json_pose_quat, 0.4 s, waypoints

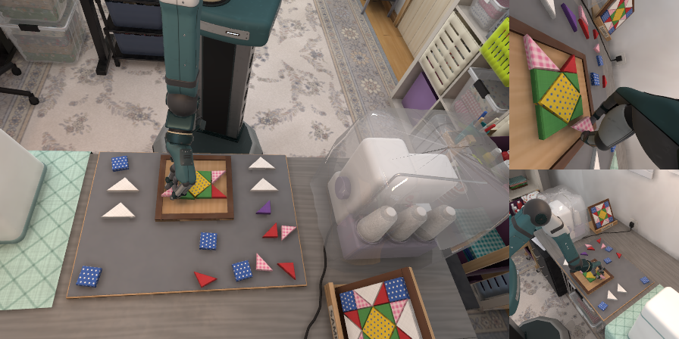R 585 78 52, 34 -36 -87, 73 68 0, 9, tips 15 29 124, 16 61 126, 7 44 69. Base. Camera 937 280 782, -56 -1 -83, -23 96 14
{"arm": {"position": [0.585, 0.078, 0.052], "rotation": [0.234, 0.384, 0.887, -0.102], "gripper": 0.009, "thumb": [0.015, 0.029, 0.124], "index": [0.016, 0.061, 0.126], "middle": [0.007, 0.044, 0.069]}, "base": [0.000, 0.000, 0.000]}

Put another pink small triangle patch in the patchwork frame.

{"arm": {"position": [0.584, 0.081, 0.045], "rotation": [0.217, 0.400, 0.885, -0.098], "gripper": 0.000, "thumb": [0.016, 0.033, 0.123], "index": [0.016, 0.056, 0.125]}}
